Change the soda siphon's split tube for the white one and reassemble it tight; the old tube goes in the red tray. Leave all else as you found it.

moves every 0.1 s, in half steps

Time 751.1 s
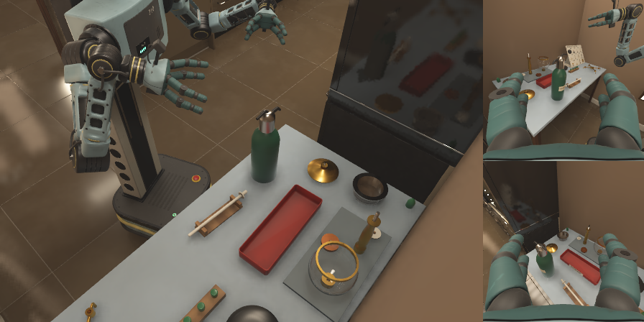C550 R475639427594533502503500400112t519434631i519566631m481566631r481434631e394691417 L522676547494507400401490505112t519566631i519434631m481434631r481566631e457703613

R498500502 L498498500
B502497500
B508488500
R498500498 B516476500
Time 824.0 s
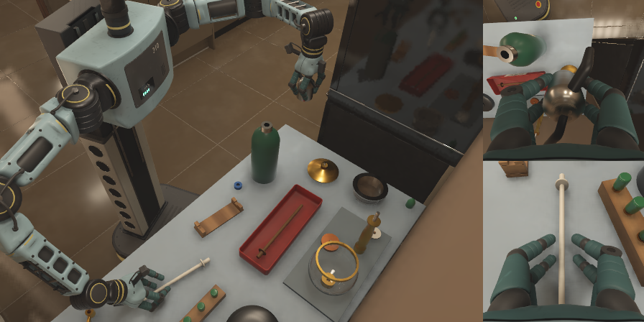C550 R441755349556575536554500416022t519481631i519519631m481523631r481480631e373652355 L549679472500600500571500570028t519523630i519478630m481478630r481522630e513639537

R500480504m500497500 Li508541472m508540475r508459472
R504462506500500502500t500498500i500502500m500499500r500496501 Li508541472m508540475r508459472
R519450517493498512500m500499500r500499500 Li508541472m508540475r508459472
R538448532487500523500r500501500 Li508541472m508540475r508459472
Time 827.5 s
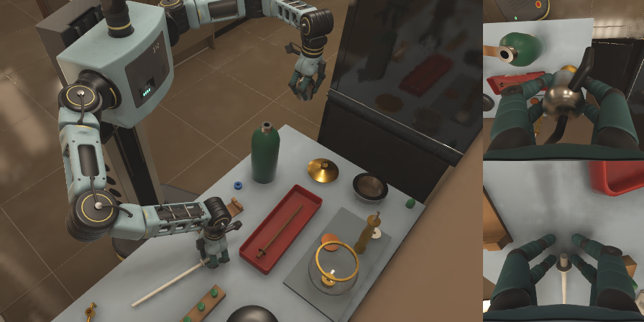C550 R477758373490599493554500416020t519482631i519518631m481518631r481482631e420665353 L549679472500600500571500570028t519523630i519478630m481478630r481522630e513639538

Rt500505500i500495500m500494500r500505500 Li508541472m509540475r508459472
Rt500505500i500495500m500494500r500504500 Li508541472m509540475r508459472
Rt500505500i500495500m500494500r500504500 Li508541472m509540475r508459472
Rt500505500i500495500m500494500r500505500 Li508541472m509540475r508459472
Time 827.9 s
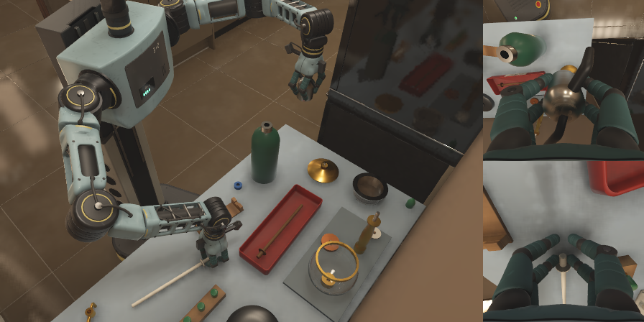C550 R477758373490599493554500416009t519488631i519513631m481512632r481486631e420665353 L549679472500600500571500570028t519523630i519478630m481478630r481522630e513639537

Rt500505500i500495500m500499499r500499500 Li508541472m509540475r508459472
Rt500505500i500495500 Li508541472m509540475r508459472
Rt500505500i500495500r500500499 Li508541472m509540475r508459472
R498492500t500501499i500499499m500497499r500502499 Li508541472m509540475r508459472
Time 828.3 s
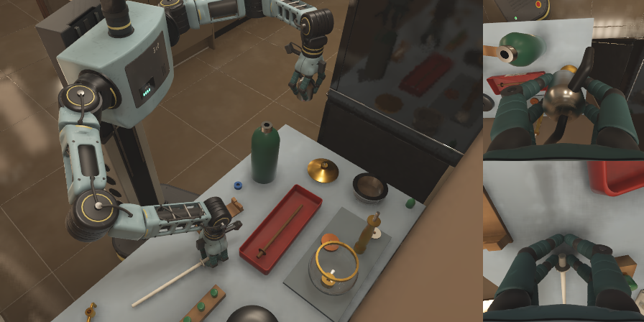C550 R477758373490599493554500416000t519494631i519508631m481512631r481485631e420665353 L549679472500600500571500570028t519523630i519478630m481478630r481522630e513639537

R498478500t500505497i500491496m500489496r500511496 Li508541472m509540475r508459472
R500460500500500498500t500510494i500483491m500481491r500519492 Li508541472m509540475r508459472
R500442502502500494500t500513493i500479488m500477488r500524489 Li508541472m509540475r508459472
R502426502509500486500r500523489 Li508541472m509540475r508459472
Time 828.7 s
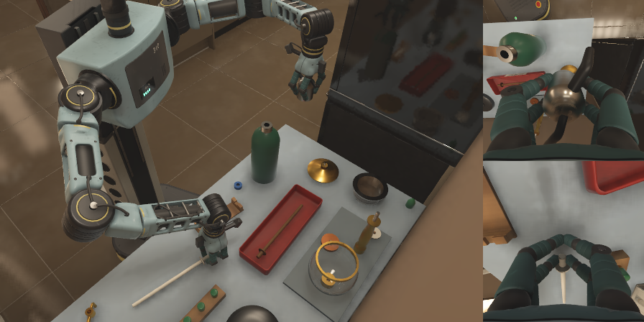C550 R477752373491599494554499416000t519495630i519506630m481509631r481487631e418663352 L549679472500600500571500570028t519523630i519478630m481478630r481522630e513639537

R506410502515500475500 Li508541472m509540475r508459472
R508398502522500467500 Li508541472m509540475r508459472
R510392503526500461500 Li508541472m509540475r508459472
R512388503528498459500t500506497i500489494m500486493r500514494 Li508541472m509540475r508459472
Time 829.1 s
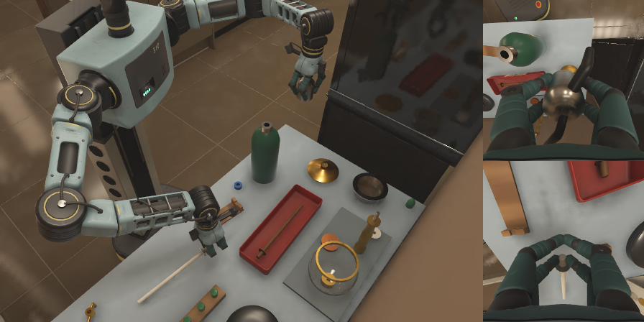C550 R479737373507600504554499416000t519495630i519506630m481509631r481487631e406657349 L549679472500600500571500570028t519523630i519478630m481478630r481522630e513639538

R512386503528498457500t500499500i500499499m500495498r500504499 Li508541472m509540475r508459472
R516384507528500457500 Li508541472m509540475r508459472
R519382511528500457500i500499499 Li508541472m509540475r508459472
R527380520528500457500 Li508541472m509540475r508459472
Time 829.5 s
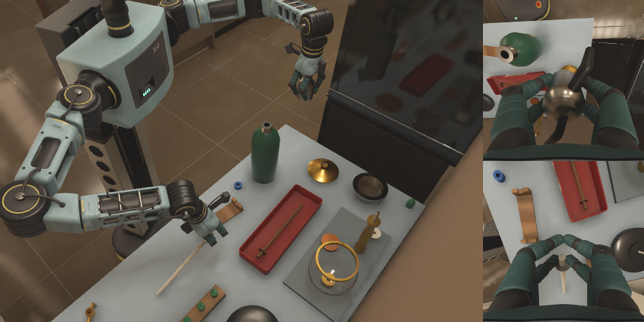C550 R482718375530593519554499416000t519493630i519507630m481510631r481486631e392651349 L549679472500600500571500570028t519523630i519478630m481478630r481522630e513639537

R533378526528500457500 Li508541472m509540475r508459472
R540376534528500457500 Li508541472m509540475r508459472
R546376543526500459500 Li508541472m509540475r508459472
R551376551526500461500 Li508541472m509540475r508459472
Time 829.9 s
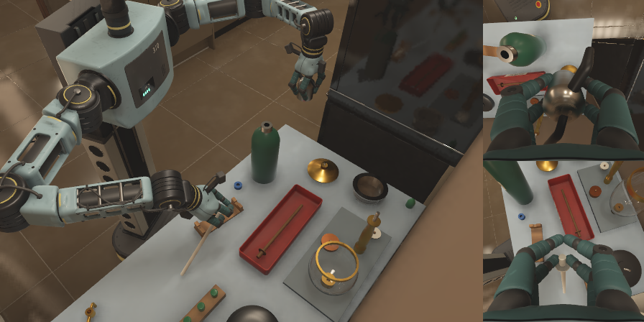C550 R488701379548582530554499416000t519493630i519507630m481510631r481486631e385648350 L549679472500600500571500570028t519523630i519478630m481478630r481522630e513639537

R555378555526500461500 Li508541472m509540475r508459472
R559380559526500461500t500502500i500497499 Li508541472m509540475r508459472
R559382559524500463500 Li508541472m509540475r508459472
R559382561524500463500 Li508541472m509540475r508459472
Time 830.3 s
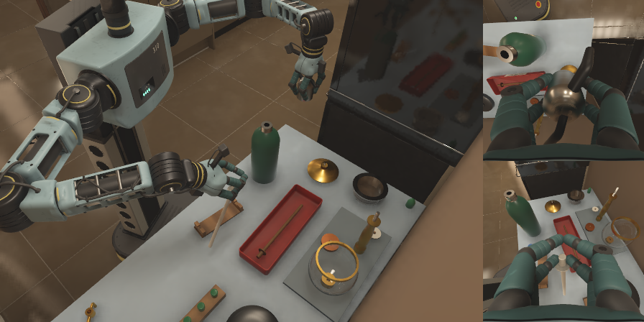C550 R498679388566563541554500416000t519494630i519507630m481510631r481486631e387648350 L549679472500600500571500570028t519523630i519478630m481478630r481522630e513639537

R559382561524500463500e540492492 Li508541472m509540475r508459472e498500498
R555390559524500465500t500502499 Li508541472m509540475r508459472
R549400553522500467500 Li508541472m509540475r508459472
R540420542517500475500 Li508541472m509540475r508459472
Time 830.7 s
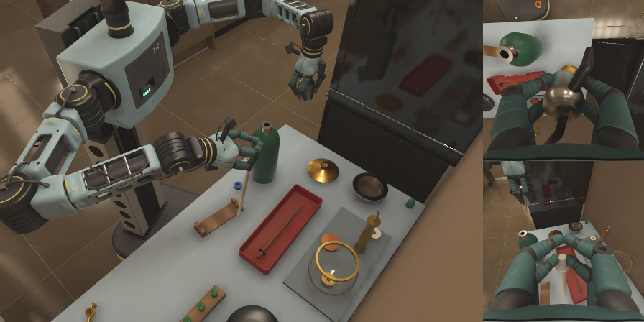C550 R508660398576544548554500416000t519494630i519508630m481510631r481486631e394646349 L549679472500600500571500570028t519523630i519478630m481478630r481522630e513639537

R526442531511500481500i500496499 Li508541472m509540475r508459472
R515464519507500488500 Li508541472m509540475r508459472
R505482510 Li508541472m509540475r508459472
R502492504502500496500 Li508541472m509540475r508459472
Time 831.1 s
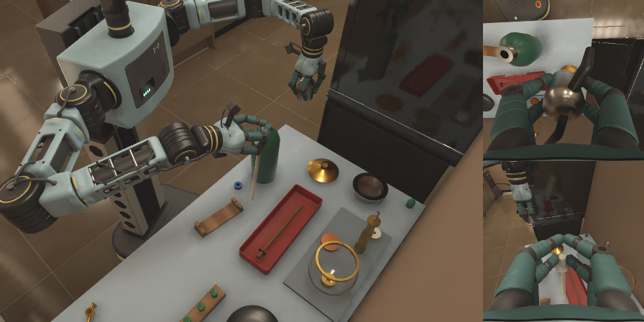C550 R512653401579535550554500416000t519494630i519507630m481510631r481486631e397646348 L549679472500600500571500570028t519523630i519478630m481478630r481522630e513639537

Li508541472m509540475r508459472
Li508541472m509540475r508459472
R498498502 Li508541472m509540475r508459472
R498496506 Li508541472m509540475r508459472
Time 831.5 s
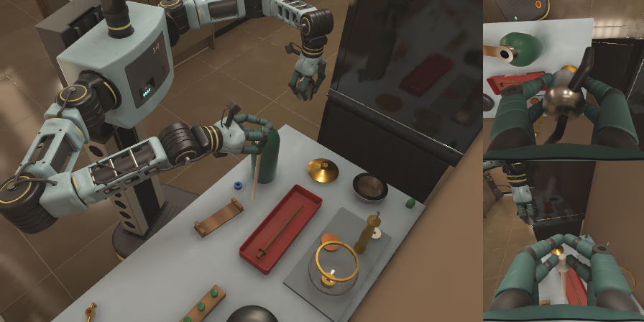C550 R512653402579534550554500416000t519494630i519507631m481510631r481486631e397646348 L549679472500600500571500570028t519523630i519478630m481478630r481522630e513639537

R499490520 Li508541472m509540475r508459472
R502482538500500498500 Li508541472m509540475r508459472
R506466570502498496500 Li508541472m509540475r508459472
R511452599 Li508541472m509540475r508459472
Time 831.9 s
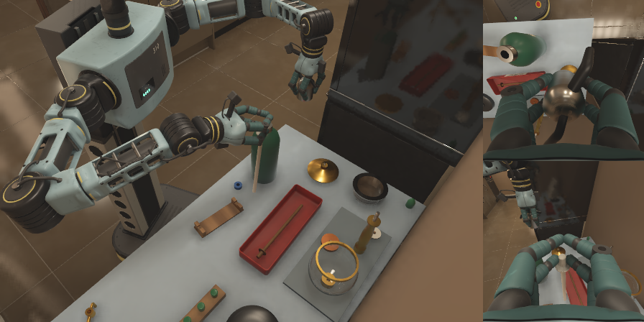C550 R513649408580533551554500416000t519494630i519507631m481510631r481486631e400645348 L549679471500600500571500570028t519523630i519478630m481478630r481522630e513639537

R511444619504498494500 Li508541472m509540475r508459472
R511440625504500494500 Li508541472m509540475r508459472
R511438629504500492500 Li508541472m509540475r508459472
R511436627504500492500e607462530 Li508541472m509540475r508459472
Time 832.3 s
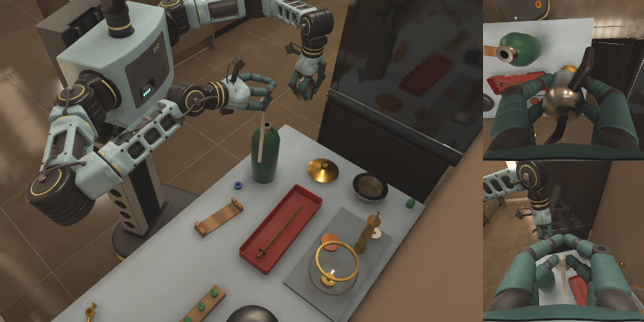C550 R516640428580530552554500416000t519494630i519507631m481510631r481486631e414641349 L549679472500600500571500570028t519523630i519478630m481478630r481522630e513639537

R511436627504498492500e608460538 Li508541472m509540475r508459472
R511440625504498494500e606458546 Li508541472m509540475r508459472
R510446615504498494500 Li508541472m509540475r508459472
R506454601504500494500 Li508541472m509540475r508459472
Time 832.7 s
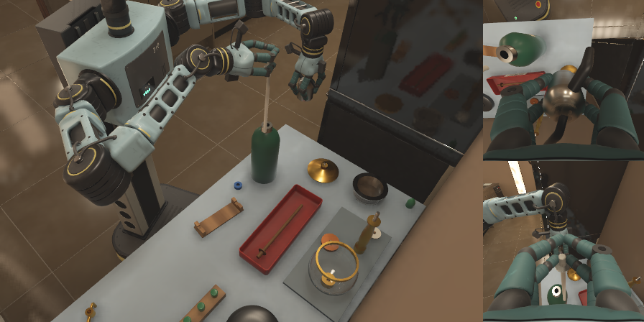C550 R519630448581527553555500416000t519494630i519507631m481510631r481486631e431635356 L549679472500600500571500570028t519523630i519478630m481478630r481522630e513639537

R504472572 Li508541472m509540475r508459472
R499492546 Li508541472m509540475r508459472
R499508522502500498500 Li508541472m509540475r508459472
R498516508 Li508541472m509540475r508459472
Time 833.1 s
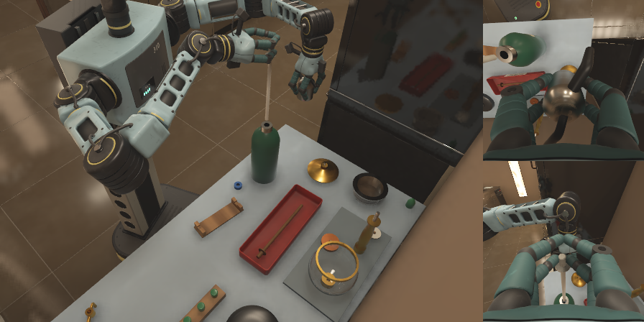C550 R519628456581525553555500416000t519494630i519507631m481510631r481486631e440633361 L549679472500600500571500570028t519523630i519478630m481478630r481522630e513639538

Li508541472m509540475r508459472
Li508541472m509540475r508459472
R496502502 Li508541472m509540475r508459472
Li508541472m509540475r508459472
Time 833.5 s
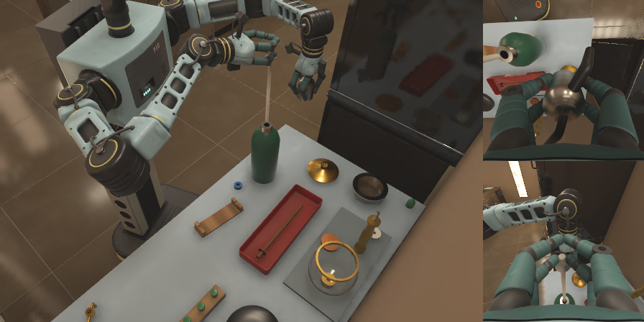C550 R519630456581524553555500416000t519494630i519507631m481510631r481486631e440634361 L549679472500600500571500570028t519523630i519478630m481478630r481522630e513639538

Li508541472m509540475r508459472
Li508541472m509540475r508459472
Li508541472m509540475r508459472
Li508541472m509540475r508459472
R496500500 Li508541472m509540475r508459472
Li508541472m509540475r508459472
Li508541472m509540475r508459472
Li508541472m509540475r508459472
Li508541472m509540475r508459472
Li508541472m509540475r508459472
Li508541472m509540475r508459472
R496502500 Li508541472m509540475r508459472
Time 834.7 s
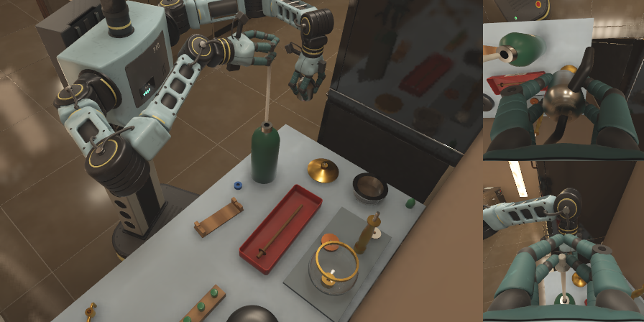C550 R519630456581524553555500416000t519494630i519507631m481510631r481486631e440634361 L549679472500600500571500570028t519523630i519478630m481478630r481522630e513639538

R498506498 Li508541472m509540475r508459472
R498510498 Li508541472m509540475r508459472
R498514498 Li508541472m509540475r508459472
R498518500 Li508541472m509540475r508459472
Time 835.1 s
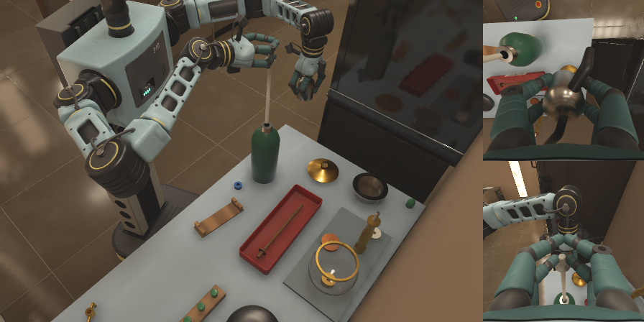C550 R519632456581524553555500416000t519494630i519507631m481510631r481486631e440635361 L549679472500600500571500570028t519523630i519478630m481478630r481522630e513639538

R498520500 Li508541472m509540475r508459472
R498522500 Li508541472m509540475r508459472
R498522500 Li508541472m509540475r508459472
R496516500 Li508541472m509540475r508459472
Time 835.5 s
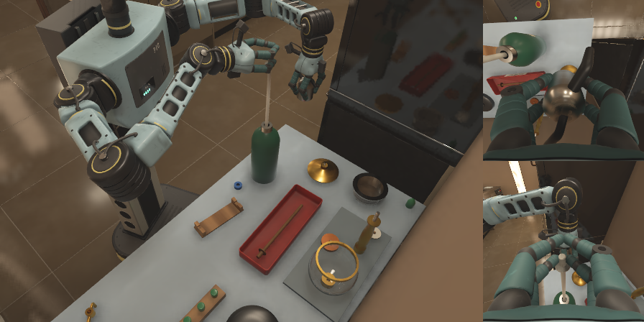C550 R519636456581524553555500416000t519494630i519507631m481510631r481486631e440638360 L549679472500600500571500570028t519523630i519478630m481478630r481522630e513639538

R496510500t500501499i500497498 Li508541472m509540475r508459472
Li508541472m509540475r508459472
Li508541472m509540475r508459472
Rt500502500i500497499 Li508541472m509540475r508459472
Li508541472m509540475r508459472
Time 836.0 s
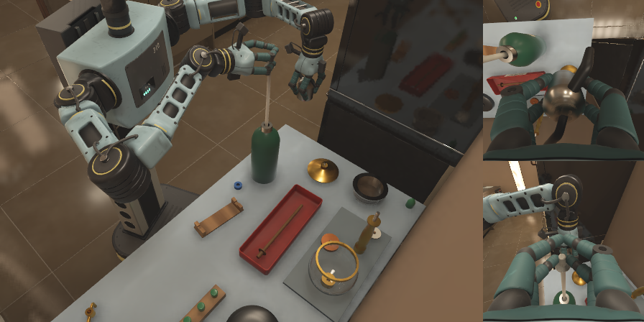C550 R519637456581524553555500416000t519494630i519507630m481510631r481486631e440639360 L549679472500600500571500570028t519523630i519478630m481478630r481522630e513639538

R498500500e498494500 Li509541472m509540475r508459472
R498514500t500502499 Li509541472m509540475r508459472
R500534500 Li509541472m509540475r508459472
R502566500 Li509541472m509540475r508459472
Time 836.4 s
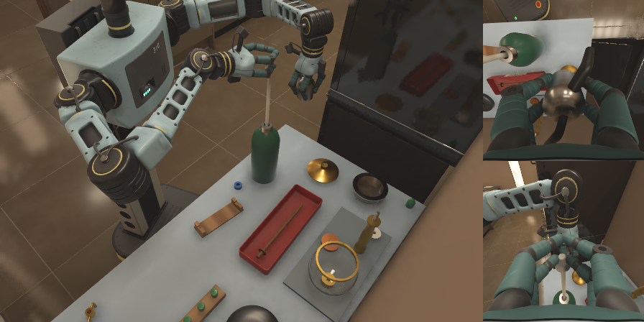C550 R520640456581524553555500416000t519494630i519507630m481510631r481486631e440639360 L549679472500600500571500570028t519523630i519478630m481478630r481522630e513639538

R504590498 Li509541472m509540475r508459472
R502600498e498564496 Li509541472m509540475r508459472e500500498
R498600498 Li509541472m509540475r508459472
R496596500 Li509541472m509540475r508459472
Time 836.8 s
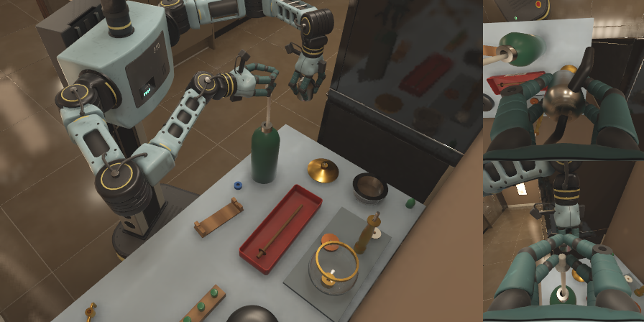C550 R521654455581524553555500416000t519494630i519507630m481510631r481486631e439649359 L550679472500600500571500570028t519523630i519478630m481478630r481522630e513639538

R496596502e490584503 Li509541472m509540475r508459472
R498602502 Li509541472m509540475r508459472
R498610500 Li509541472m509540475r508459472
R496614500 Li509541472m509540475r508459472
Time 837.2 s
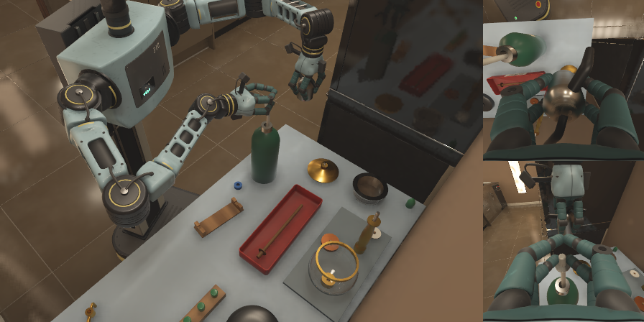C550 R521673455581524553555500416000t519494630i519507630m481510631r481486631e437663360 L549679472500600500571500570028t519523630i519478630m481478630r481522630e513639538

R496608502e471588516 Li509541473m509540475r509459472
R496590502e473574517 Li509541473m509540475r509459472
R496570500 Li509541472m509540475r509459472
R496552500 Li509541472m509540475r509459472
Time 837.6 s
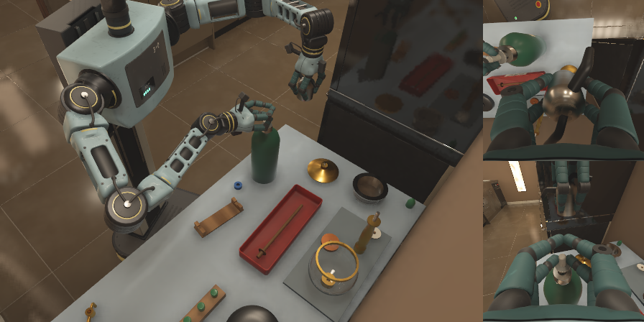C550 R520687455581524553555500416000t519494630i519507630m481510631r481486631e433676363 L549679472500600500571500570028t519523630i519478630m481478630r481522630e513639538

R498536500 Li509541472m509540475r509459472
R498522500 Li509541472m509540475r509459472
R498510500 Li509541472m509540475r509459472
Rt500498500i500500499m500498499r500503499 Li509541472m509540475r509459472
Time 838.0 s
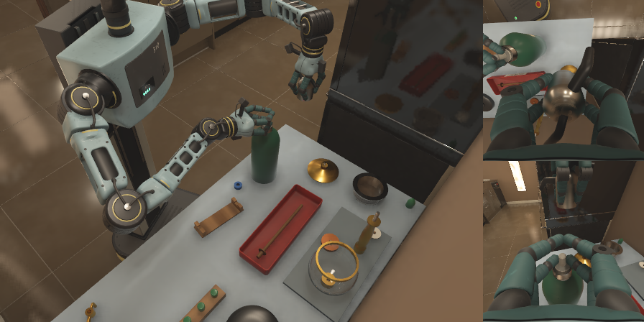C550 R520691455581524553555500416000t519494630i519507630m481510631r481486631e431679364 L549679472500600500571500570028t519523630i519478630m481478630r481522630e513639538

Rt500491501i500507501m500504500r500498500 Li509541473m509540475r509459472
Rt500487501i500512501m500509500r500495500 Li509541473m509540475r509459472
Rm500509500r500494500 Li509541472m509540475r509459472
Rr500496500 Li509541472m509540475r509459472
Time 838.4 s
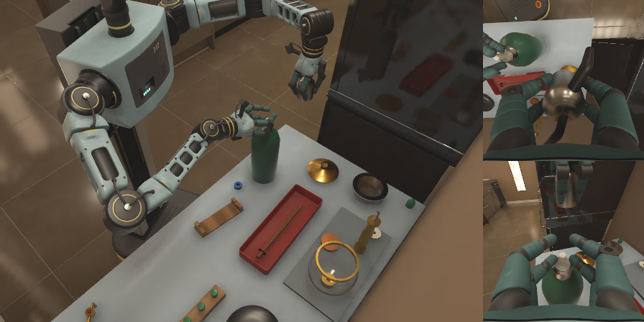C550 R520691455581524553555500416019t519482631i519517631m481518631r481482631e431679364 L550679472500600500571500570028t519523630i519478630m481478630r481522630e513639538

Rm500503500 Li509541472m509540475r509459472
Li509541472m509540475r509459472
Li509541472m509540475r509459472
Li509541472m509540475r509459472
Li509541472m509540475r509459472
Li509541473m509540475r509459472
Li509541473m509540475r509459472
Li509541472m509540475r509459472
Li509541472m509540475r509459472
R496496500 Li509541472m509540475r509459472
R494490498 Li509541472m509540475r509459472
R488478495 Li509541472m509540475r509459472
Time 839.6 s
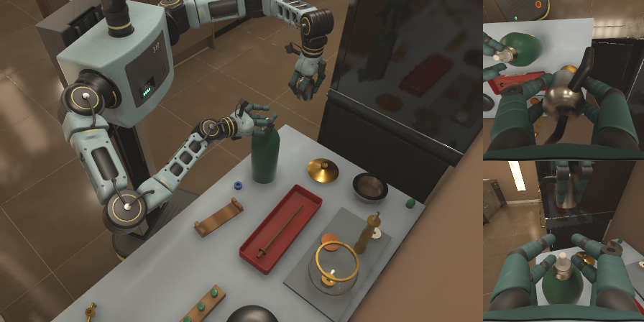C550 R520691455581524553555500416022t519481631i519519631m481520631r481481631e431679363 L549679472500600500571500570028t519523630i519478630m481478630r481522630e513639538

R484464491 Li509541472m509540475r509459472
R475462479496498506500t500490500i500510500m500510500r500490500 Li509541473m509540475r509459472
R468472462487496515500 Li509541473m509540475r509459472
R465492448481492525500e485398453 Li509541472m509540475r509459472
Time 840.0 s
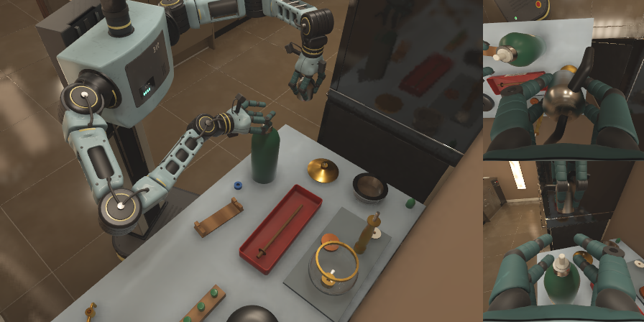C550 R517686452580528553555500417035t519474631i519525632m481525631r481475632e430673360 L549679472500600500571500570028t519523630i519478630m481478630r481522630e513639538

R465514440474490533500 Li509541472m509540475r509459472
R467538440472490539500 Li509541472m509540475r509459472
R465560444470490540500 Li509541472m509540475r509459472
R464586456472492539500 Li509541472m509540475r509459472
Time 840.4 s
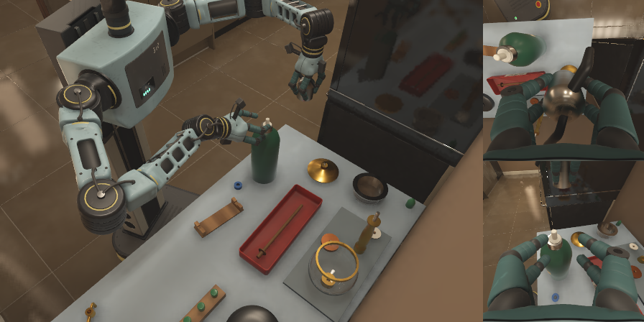C550 R511691443570550551560499420042t519471631i519529631m481529631r481471631e427657354 L549679472500600500571500570028t519523630i519478630m481478630r481522630e513639538

R464610470474492535500 Li509541472m509540475r509459472
R465628488478492529500e518514509 Li509541472m509540475r509459472
R466636502483494523500e523534515 Li509541472m509540475r509459472
R467640514487496517500e525550521 Li509541472m509540475r509459472
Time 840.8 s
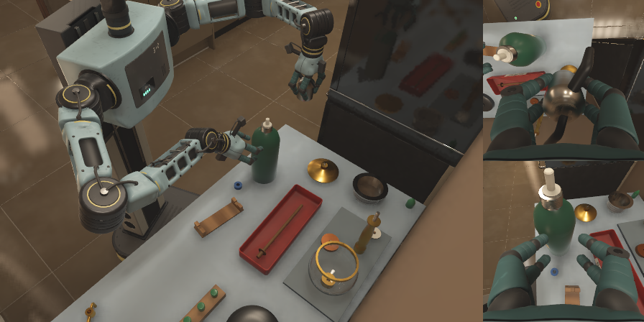C550 R506711439558567547563499423042t519471631i519529631m481530631r481471631e428658354 L549679472500600500571500570028t519523630i519478630m481478630r481522630e513639538

R467640518489498513500e523560525 Li509541472m509540475r509459472
R467636520489498511500 Li509541473m509540475r509459472
R469630520491496512500 Li509541473m509540475r509459472
R473610517491498510500 Li509541472m509540475r509459472
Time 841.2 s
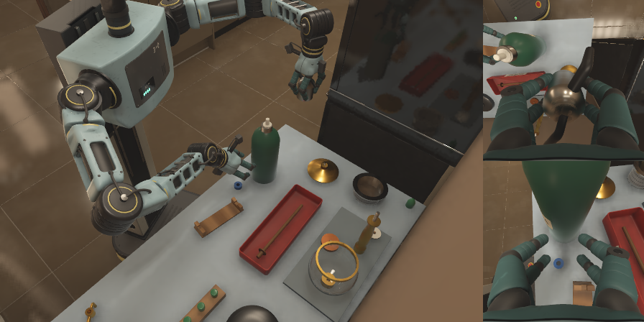C550 R501734442552574544565500424042t519471631i519529631m481530631r481471631e432668358 L549679472500600500571500570028t519523630i519478630m481478630r481522630e513639538

R479584513494498508500 Li509541472m509540475r509459472
R486552507 Li509541472m509540475r509459472
R492526504 Li509541473m509540475r509459473
Li509541473m509540475r509459473
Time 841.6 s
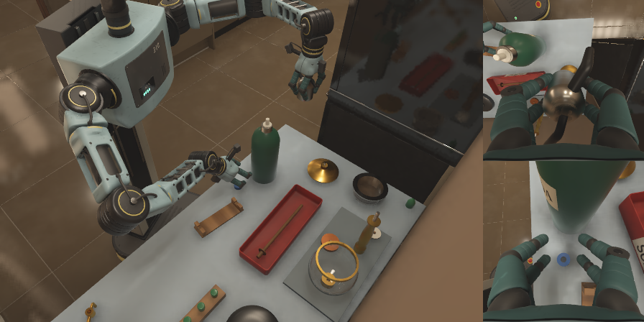C550 R499745444549577542565500424042t519471631i519529631m481530631r481471631e432674361 L549679472500600500571500570028t519523630i519478630m481478630r481522630e513639538

Li509541472m509540475r509459472
Li509541472m509540475r509459472
Li509541472m509540475r509459472
Li509541473m509540475r509459473
Li509541473m509540475r509459473
R498506502 Li509541472m509540475r509459472
R498518502 Li509541472m509540475r509459472
R500532502e507512510 Li509541473m509540475r509459473
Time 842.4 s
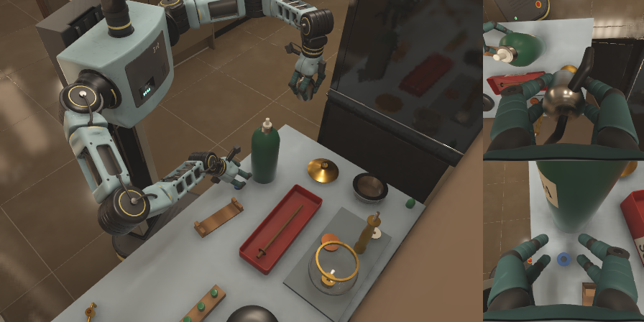C550 R498746444549577542565500424042t519471631i519529631m481530631r481471631e432675362 L549679472500600500571500570028t519523630i519478630m481478630r481522630e513639538

R500546502 Li509541473m509540475r509459473
R498550500 Li509541473m509540475r509459473
R496544500 Li509541472m509540475r509459472
R496528500 Li509541472m509540475r509459472
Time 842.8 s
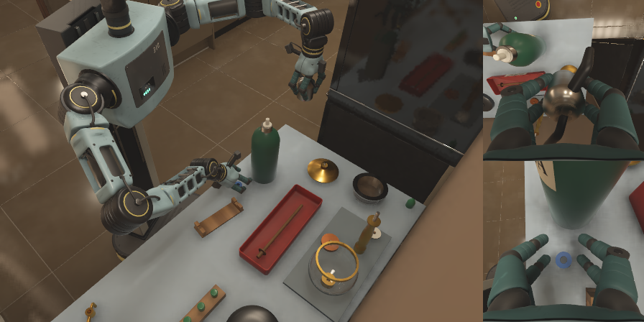C550 R499754444549577542565500424042t519471631i519529631m481530631r481471631e433678364 L549679472500600500571500570028t519523630i519478630m481478630r481522630e513639538

Li509541473m509540475r509459473
Li509541473m509540475r509459473
Li509541473m509540475r509459473
Rt500505500i500494500m500489500r500506500 Li509541473m509540475r509459473
Li509541473m509540475r509459473
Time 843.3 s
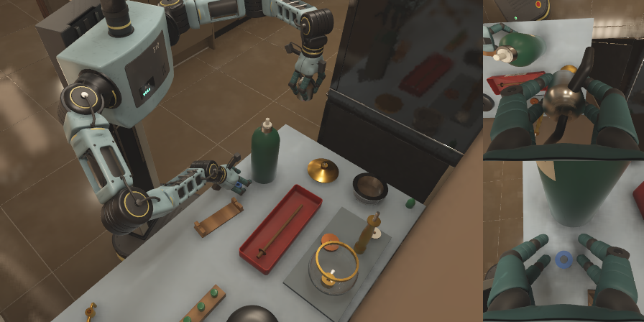C550 R499755444549577542565500424041t519471631i519529631m481528631r481471631e433679364 L549679472500600500571500570028t519523630i519478630m481478630r481522630e513639538

Rt500506500m500495500 Li509541473m509540475r509459473
Rt500506500i500494500m500495500r500506500 Li509541473m509540475r509459473
Rt500506500i500494500r500506500 Li509541473m509540475r509459473
Rt500501499i500498499m500498499r500502499 Li509541473m509540475r509459473
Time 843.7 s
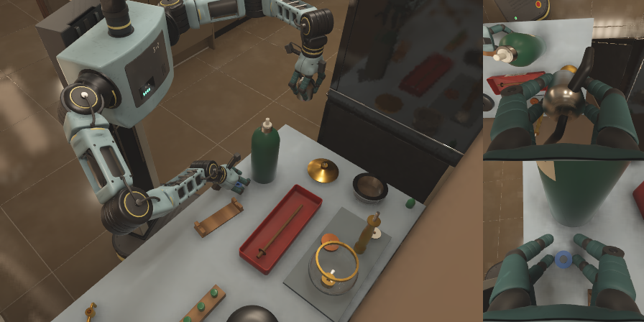C550 R499755444549577542565500424026t519479631i519521631m481521631r481477632e433679364 L549679472500600500571500570028t519523630i519478630m481478630r481522630e513639538

R500502500t500507497i500489496m500488496r500512496 Li509541473m509540475r509459473
Rt500501500i500499500m500499500r500504500 Li509541473m509540475r509459473
R498490500r500504500 Li509541473m509540475r509459473
R498472500 Li509541473m509540475r509459473
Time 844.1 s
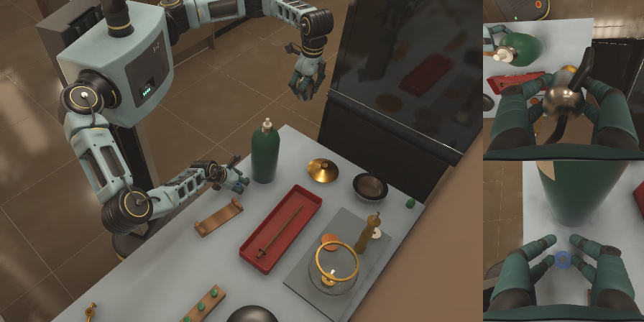C550 R499755444548577542565500424017t519483630i519516630m481519631r481479631e433679364 L549679472500600500571500570028t519523630i519478630m481478630r481522630e513639537

R502442500r500504500 Li509541473m509540475r509459473
R506408494m500498500r500504500e509446476 Li509541473m509540475r509459473
R515384487e512424471 Li509541473m509540475r509459473
R525372475m500497499r500504499 Li509541473m509540475r509459473
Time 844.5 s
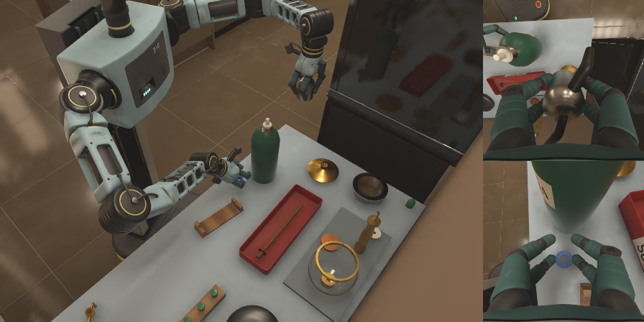C550 R499746443549577542565500424021t519481631i519519631m481521632r481480632e433672361 L549679472500600500571500570028t519523630i519478630m481478630r481522630e513639538

R536370468 Li509541473m510540475r509459473
R542372462m500496499 Li509541473m510540475r509459473
R546372460 Li509541473m510540475r509459473
R546372460m500495499e497420486 Li509541473m510540475r509459473
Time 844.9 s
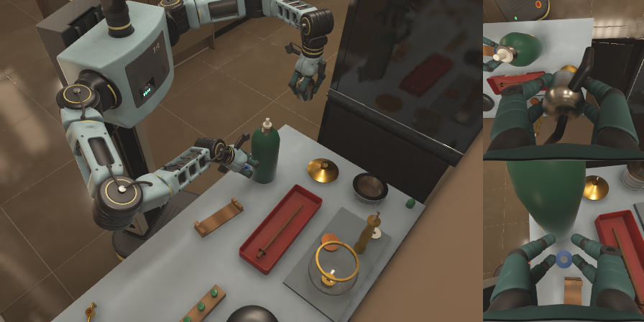C550 R505725438549577542565500424021t519481631i519519631m481521632r481481632e433658357 L549679472500600500571500570028t519523630i519478630m481478630r481522630e513639538

R548372461e497426490 Li509541473m510540475r509459473
R548372467e502432496 Li509541473m510540475r509459473
R547374487m500495498r500504498e514442507 Li509541473m510540475r509459473
R545378518m500494498e531446518 Li509541473m510540475r509459473
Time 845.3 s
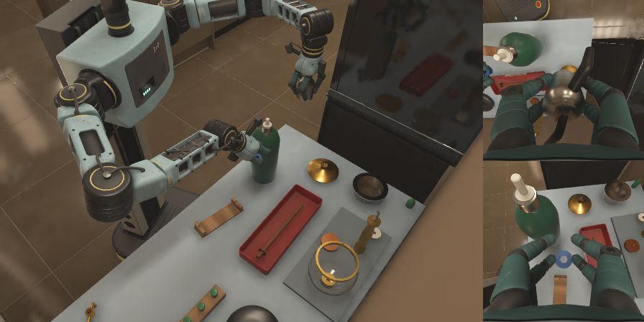C550 R514702431549577542565500424021t519481631i519519631m481520632r481480632e433647356 L549679472500600500571500570028t519523630i519478630m481478630r481522630e513639538

R537394558e554452535 Li509541473m510540475r509459473
R529414594r500505498 Li509541473m510540475r509459473
R522436613 Li509541473m510540475r509459473
R514454615 Li509541473m510540475r509459473
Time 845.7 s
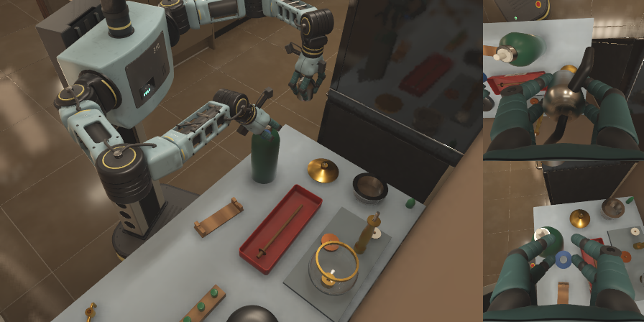C550 R520687443548577542565500424021t519481631i519519631m481520631r481480631e443639362 L549679472500600500571500570028t519523630i519478630m481478630r481522630e513639538

R511468599 Li509541473m510540475r509459473
R504486572r500506499 Li509541473m510540475r509459473
R502502544m500494498 Li509541473m510540475r509459473
R499512522e515500517 Li509541473m510540475r509459473
